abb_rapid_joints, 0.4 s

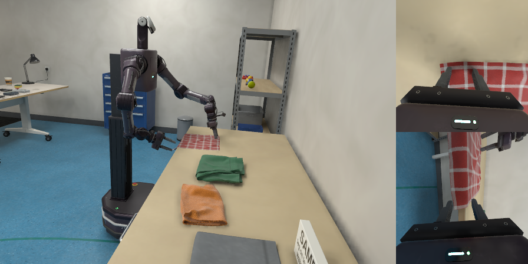R joints 16 56 -112 101 75 -12 -42, 324 -218 804, 90 22 -36, 35 8 93, 46. L joints 42 9 -47 60 -54 -60 93, 592 45 815, 29 0 -96, 0 -100 0, 50. Torso joints 796. Base. Camera 668 -1842 1417, -11 95 -29, 99 13 6
T_ROB_R: MoveAbsJ [16.3,56.4,-112.3,100.7,75.0,-11.5,-41.6], vmax, fine, tool0;
T_ROB_R: g_MoveTo 46.0;
T_ROB_L: MoveAbsJ [41.6,9.1,-47.0,60.3,-54.3,-60.2,92.8], vmax, fine, tool0;
T_ROB_L: g_MoveTo 49.8;
Set_torso [796.5];
Set_base [0.0,0.0,0.0];

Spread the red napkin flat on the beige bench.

T_ROB_R: MoveAbsJ [16.2,56.4,-112.3,100.7,75.0,-11.5,-41.6], vmax, fine, tool0;
T_ROB_L: MoveAbsJ [44.3,7.3,-47.4,54.9,-52.2,-58.2,89.8], vmax, fine, tool0;
Set_base [-0.1,0.0,0.0];
